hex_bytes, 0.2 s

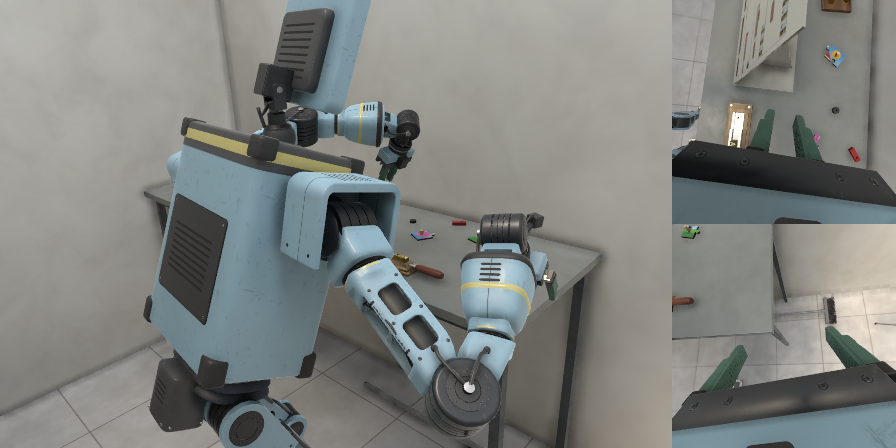R 348 529 945, 36 79 49, 80 0 -60, 110. L 128 473 1594, -30 87 40, 79 -1 62, 27. Base. Camera 701, -2 36 93, 100 6 0

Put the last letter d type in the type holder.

800800800800800800000800800800800800800C0F83599B79C
